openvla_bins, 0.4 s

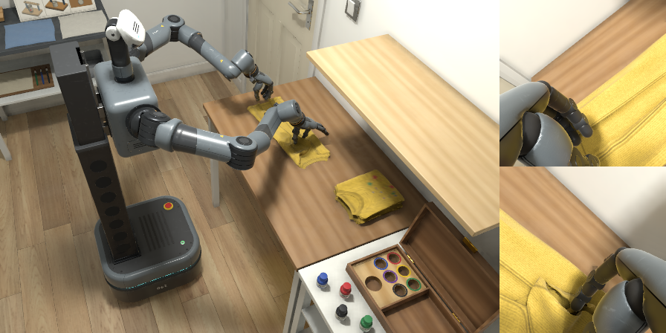R 223 -119 1870, -5 70 71, 87 -32 37, 76, tips 14 8 123, 24 55 124, 6 146 108, -21 139 103. L 54 -303 1966, -10 72 69, -88 26 -39, 21, tips 17 -28 124, 25 -65 125, 6 -66 125, -14 -66 121. Base. Camera 1300, 3 -69 -72

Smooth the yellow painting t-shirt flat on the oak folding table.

128 134 134 128 128 128 204 128 128 128 128 128 128 128 128 128 128 128 128 128 128 128 128 128 128 56 128 128 128 128 128 128 128 128 128 128 128 128 128 128 128
